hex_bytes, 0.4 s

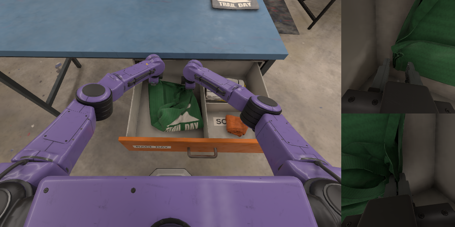R 102 714 543, 0 95 30, 2 -30 95, 7. L -100 698 575, -13 93 34, -7 34 -94, 35. Base. Head 0 63. Camera 1346, 0 89 45, 100 0 0

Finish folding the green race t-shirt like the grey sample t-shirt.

800800800800800800ECB7E891155772E82B7EE86B800800800800800
